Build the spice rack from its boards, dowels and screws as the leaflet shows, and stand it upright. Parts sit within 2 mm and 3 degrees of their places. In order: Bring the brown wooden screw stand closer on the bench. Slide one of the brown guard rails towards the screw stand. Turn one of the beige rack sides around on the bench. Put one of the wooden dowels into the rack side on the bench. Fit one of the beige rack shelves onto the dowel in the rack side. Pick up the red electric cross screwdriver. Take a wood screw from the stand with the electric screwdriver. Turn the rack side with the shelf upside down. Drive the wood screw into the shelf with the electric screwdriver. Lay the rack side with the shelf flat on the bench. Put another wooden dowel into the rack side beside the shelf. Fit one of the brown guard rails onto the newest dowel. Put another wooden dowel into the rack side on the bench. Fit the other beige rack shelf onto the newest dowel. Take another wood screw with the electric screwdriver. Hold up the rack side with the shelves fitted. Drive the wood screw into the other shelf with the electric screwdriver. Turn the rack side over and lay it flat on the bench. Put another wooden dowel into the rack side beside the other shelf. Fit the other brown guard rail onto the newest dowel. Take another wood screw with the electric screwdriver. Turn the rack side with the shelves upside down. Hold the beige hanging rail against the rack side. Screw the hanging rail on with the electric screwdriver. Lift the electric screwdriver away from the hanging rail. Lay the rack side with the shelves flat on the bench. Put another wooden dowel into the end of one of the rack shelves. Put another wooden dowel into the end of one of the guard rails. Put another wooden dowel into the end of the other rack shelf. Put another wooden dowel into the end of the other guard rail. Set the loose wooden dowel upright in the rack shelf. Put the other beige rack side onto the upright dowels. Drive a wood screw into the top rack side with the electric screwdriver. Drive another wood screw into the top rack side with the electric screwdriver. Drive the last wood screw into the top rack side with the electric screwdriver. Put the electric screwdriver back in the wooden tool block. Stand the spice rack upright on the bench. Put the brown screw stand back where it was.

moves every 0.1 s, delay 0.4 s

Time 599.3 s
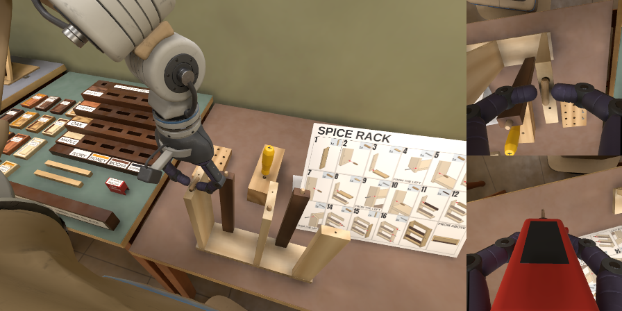C549 R598585263500600500415500552035t500473645i500524646e623509217 L484592311500600500408500539013t500515630i500486631e436504330

hold
hold
L499498499
L499496499
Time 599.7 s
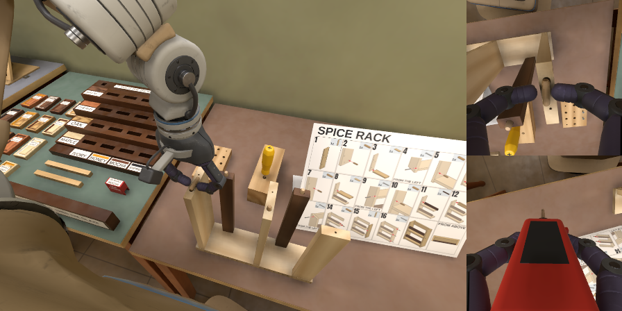C549 R598585263500600500415500552035t500473645i500524646e623509217 L484593311500600500408500539013t500515630i500486631e436504330

L500495499
L500495499
hold
L500498498
L501499498
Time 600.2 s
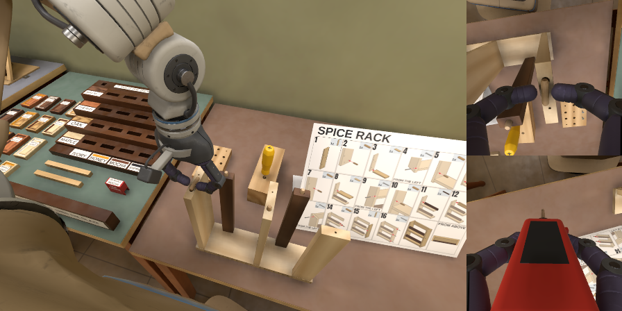C549 R598585263500600500415500552035t500473645i500524646e623509217 L484592311500600500408500538013t500515630i500486631e436504330

hold
hold
L499500499
hold
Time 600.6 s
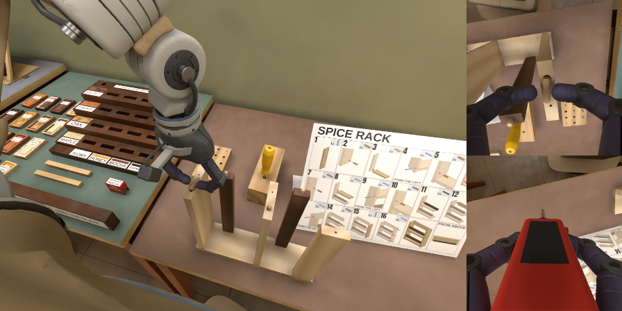C549 R598585263500600500415500552035t500473645i500524646e623509217 L484591311500600500408500539013t500515630i500486631e436503330

L499500499
L499500499
L499500499
L499500499
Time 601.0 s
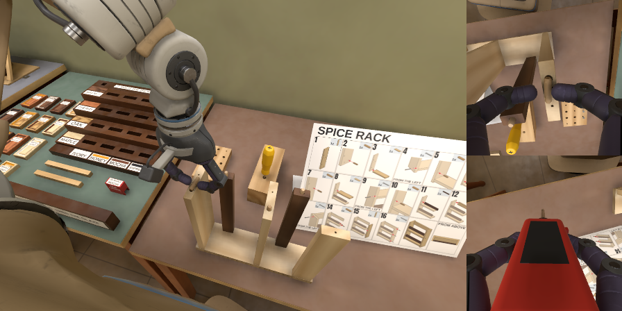C549 R598585263500600500415500552035t500473645i500524646e623509217 L484591311500600500408500539013t500515630i500486631e436503330

L499500499
L499500499
L499500499
L499500499
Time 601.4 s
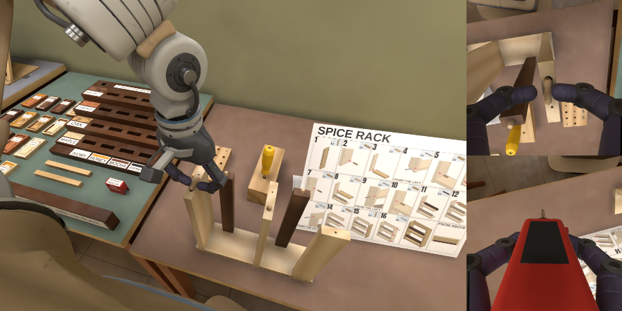C549 R598585263500600500415500552035t500473645i500524646e623509217 L484592311500600500408500539013t500515630i500486631e437504330

L499500499
L499500499
L499500499
hold
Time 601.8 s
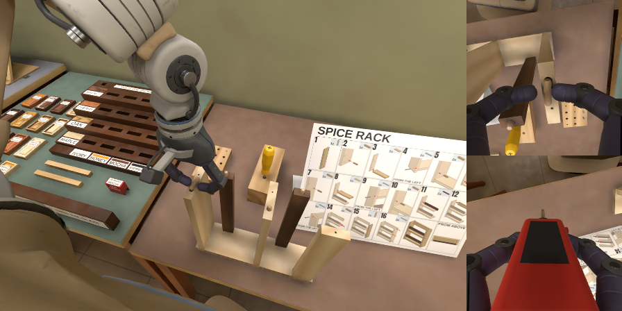C549 R598585263500600500415500552035t500473645i500524646e623509217 L484592311500600500408500539013t500515630i500486631e437504330

hold
hold
L499500499
hold
L499499499
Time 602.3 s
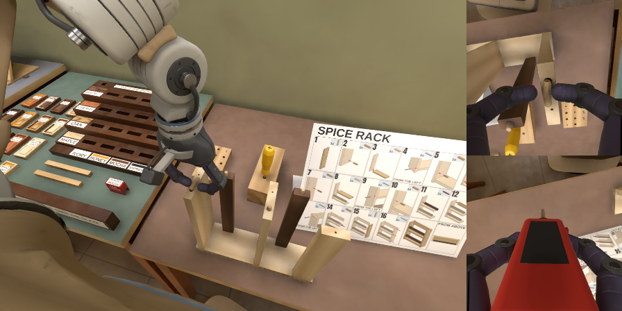C549 R598585263500600500415500552035t500473645i500524646e623509217 L484593311500600500408500539013t500515630i500486631e437504331

hold
hold
hold
hold
hold
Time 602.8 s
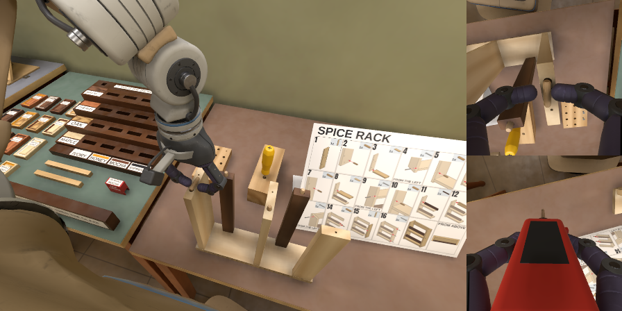C549 R598585263500600500415500552035t500473645i500524646e623509217 L484593311500600500408500539013t500515630i500486631e437504331

Lt500500501
hold
L499498498
L498498498
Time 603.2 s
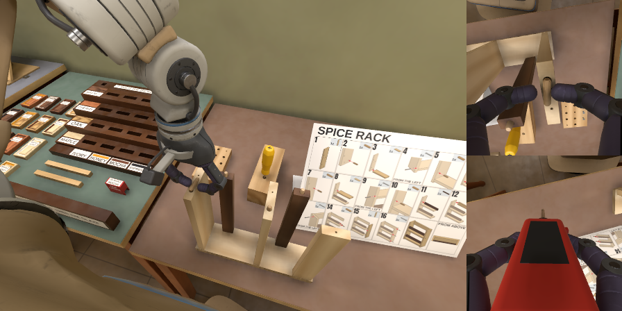C549 R598585263500600500415500552035t500473645i500524646e623509217 L484593311500600500408500539013t500515630i500486631e437504331

hold
hold
hold
Lt500500499
hold
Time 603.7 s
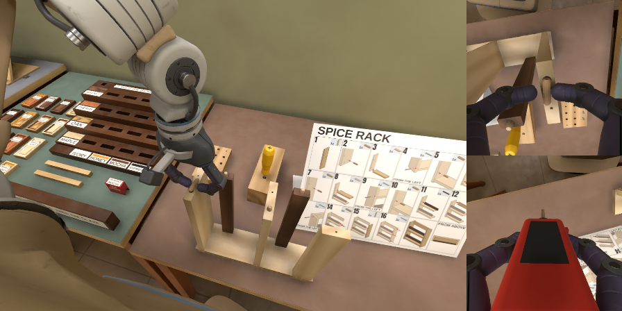C549 R598585263500600500415500552035t500473645i500524646e623509217 L484593310500600500408500539013t500515631i500486631e437504331

hold
L499498500
L498498500
hold
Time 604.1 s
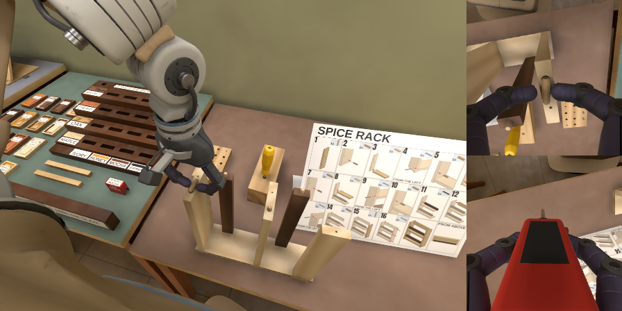C549 R598585263500600500415500552035t500473645i500524646e623509217 L484593310500600500408500539013t500515630i500486631e437504331

hold
hold
Lt500495500i500505500
hold
Li500505500
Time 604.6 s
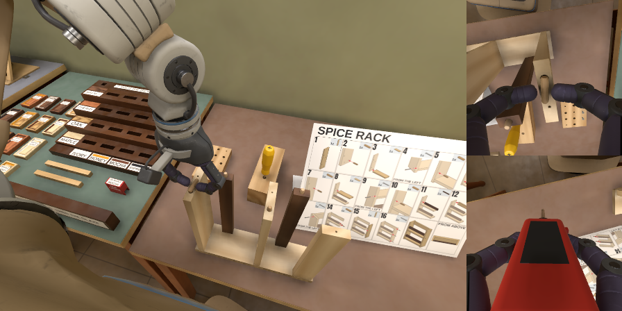C549 R598585263500600500415500552035t500473645i500524646e623509217 L484592311500600500408500539013t500515630i500486631e436504331

Lt500497500i500505500
Lt500497500i500505500
Lt500501500i500501499
Lt500499498i500504497
Li500505496
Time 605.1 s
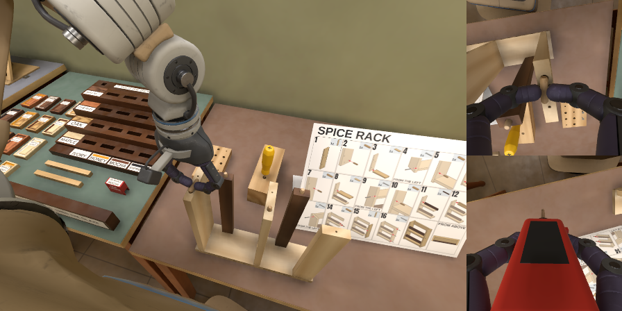C549 R598585263500600500415500552035t500473645i500524646e623509217 L484592311500600500408500539003t500510630i500490631e436504331

Lt500497498
Li500505498
hold
hold
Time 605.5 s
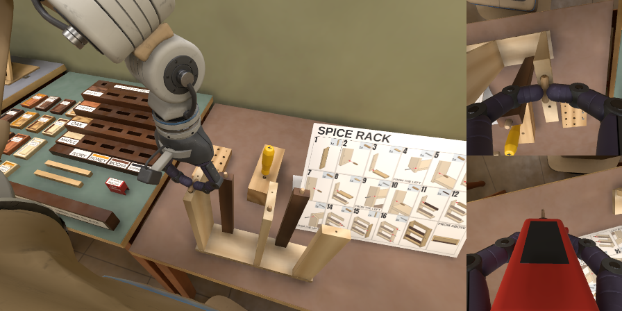C549 R598585263500600500415500552035t500473645i500524646e623509217 L484592311500600500408500539002t500511629i500492630e436504331

hold
hold
L499498499
hold
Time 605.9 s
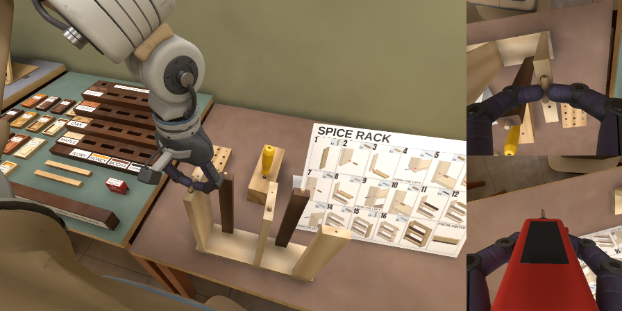C549 R598585263500600500415500552035t500473645i500524646e623509217 L484592311500600500408500539002t500511629i500492630e436504331

L499497499
hold
L500498499
hold
hold
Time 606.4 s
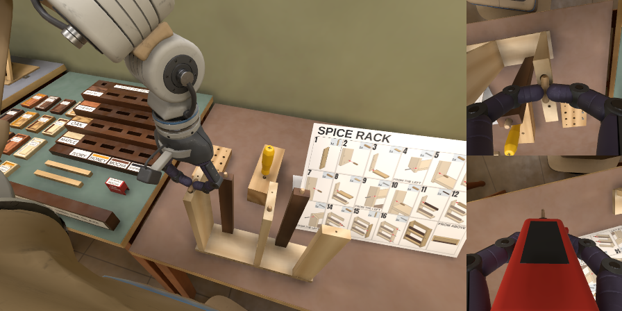C549 R598585263500600500415500552035t500473645i500524646e623509217 L483592311500600500408500539002t500511630i500492631e436504330

hold
L499496499
L499493499
L499490499
L499490498
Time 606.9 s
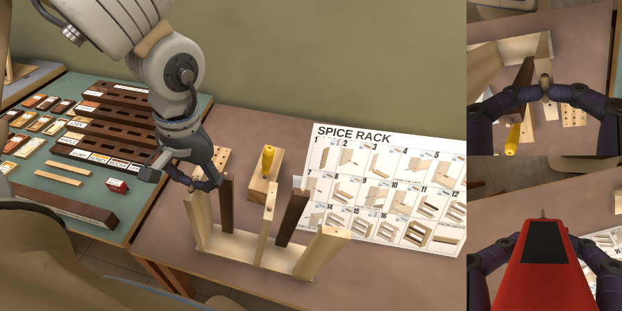C549 R598585263500600500415500552035t500473645i500524646e623509217 L484592311500600500408500539002t500511630i500492631e436504330

L499490499
L499490499
L499493499
hold
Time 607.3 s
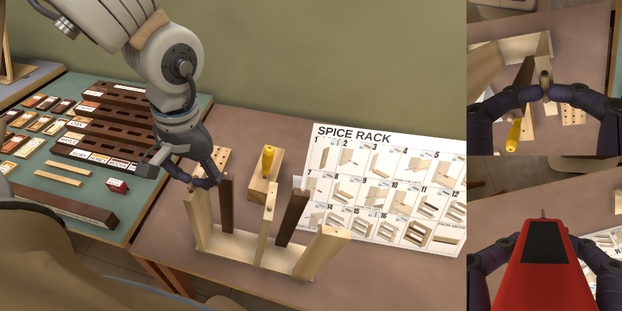C549 R598585263500600500415500552035t500473645i500524646e623509217 L484589310500600500408500539002t500511630i500492631e435502329

hold
L499498499498499500500
L499498499495498500500
L499498500492497501500
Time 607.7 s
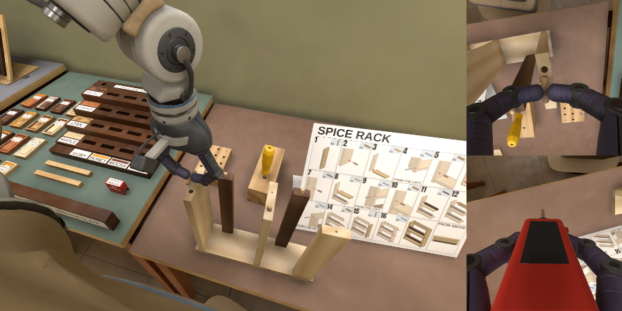C549 R598585263500600500415500552035t500473645i500524646e623509217 L484586311500600500408500539002t500511630i500492631e434501328

L499497500489497501500
L499496499486496500500
L499496499485495500500
L499496499483494501500
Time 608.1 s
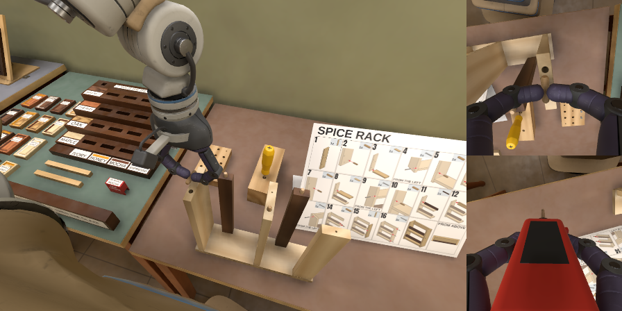C549 R598585263500600500415500552035t500473645i500524646e623509217 L484586311500600493407502536002t500511630i500492631e432503329

L499496499483494501500
L499495500483493501500
L498496499483493501500
L499496499483494500500
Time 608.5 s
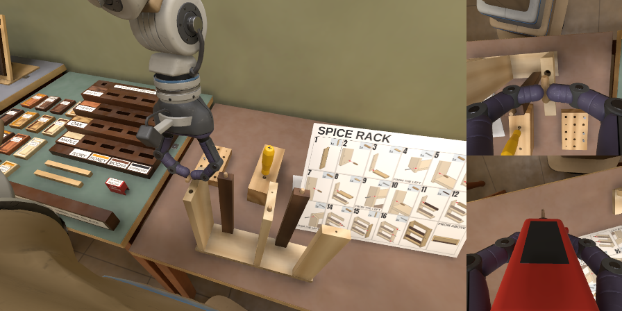C549 R598585263500600500415500552035t500473645i500524646e623509217 L484584310500596470404509528002t500511630i500492631e428508332

L499496499483494500500
L499496499483494501500e502508504
L499497498484495501500
L499498498485495501500
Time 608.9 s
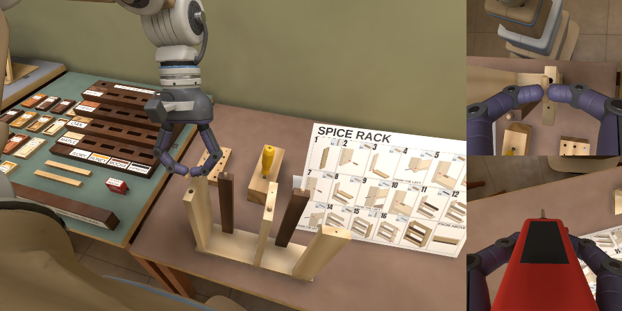C549 R598585263500600500415500552035t500473645i500524646e623509217 L483582309503585447402513516002t500511630i500492631e426514334

L499500498485495501500
L498501498485495500500
L498502498484494500500
L499503498483494501500
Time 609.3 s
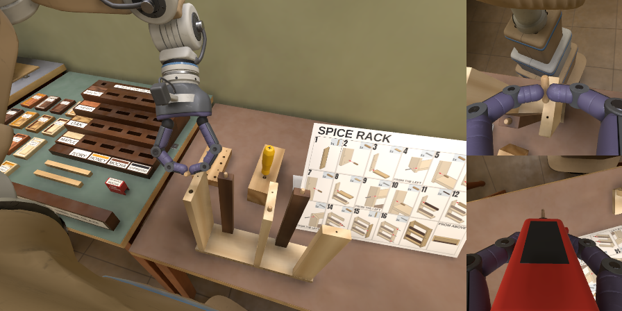C549 R598585263500600500415500552035t500473645i500524646e623509217 L483581309507570429401514504002t500511630i500492631e426518336

L499503498482494501500
L499503498483494501500
L499502497483494500500
L499502497483494500500
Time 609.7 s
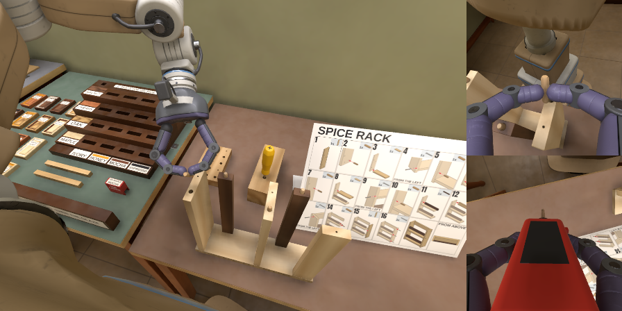C549 R598585263500600500415500552035t500473645i500524646e623509217 L483582308513550415401513492002t500511630i500492631e427525338

L498503497482494500500
L499503496483494501500
L499502496484494501500
L499501497486495501500
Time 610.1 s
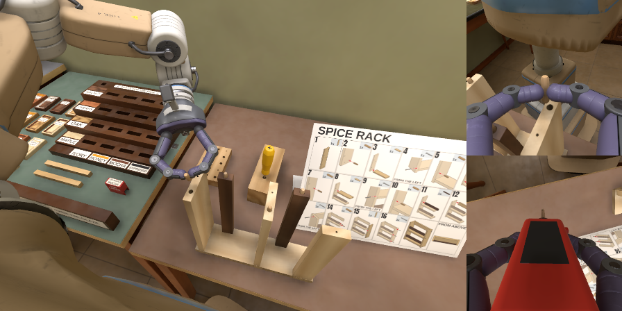C549 R598585263500600500415500552035t500473645i500524646e623509217 L483583308521527406402508481002t500511630i500492631e428532340

L499502497489496500500
L500504497493497500500
L500506497
L500504498
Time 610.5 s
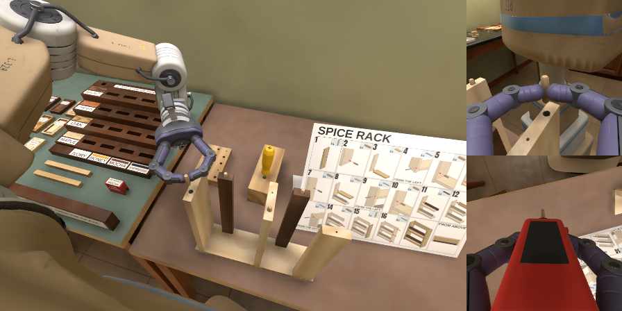C549 R598585263500600500415500552035t500473645i500524646e623509217 L483583307528505404404501472002t500511630i500492631e429540340

L500501498500500500500
hold
hold
hold
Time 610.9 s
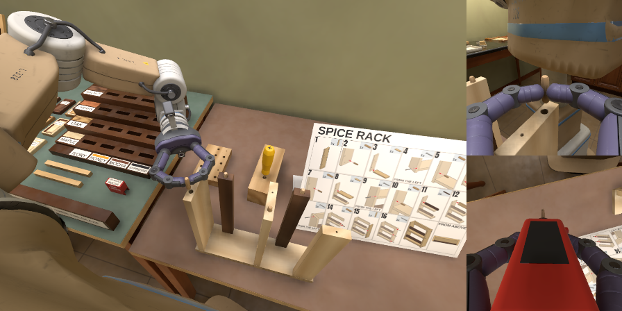C549 R598585263500600500415500552035t500473645i500524646e623509217 L483586307531498405405499469002t500511630i500492631e429544341

hold
hold
L500498498
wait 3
L501501498
L502503498
L502503498
L501503498
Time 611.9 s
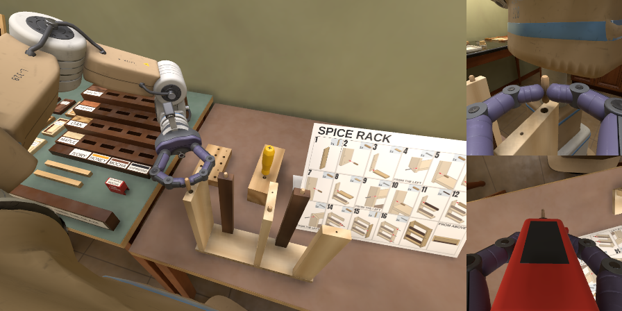C549 R598585263500600500415500552035t500473645i500524646e623509217 L483586307531498405405499469002t500511630i500492631e429544341

hold
hold
hold
L499499498
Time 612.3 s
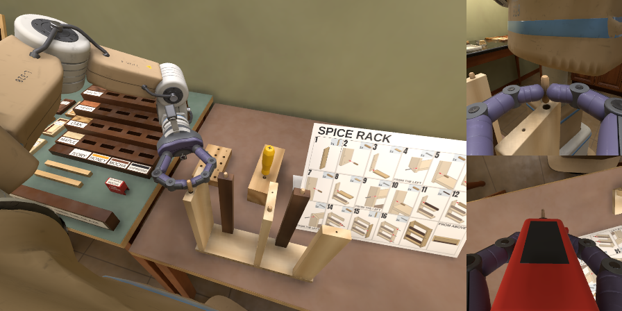C549 R598585263500600500415500552035t500473645i500524646e623509217 L484588307531498405405499469002t500511630i500492631e430545341

hold
L499500498
L499501498
L500502498
L500499498
hold
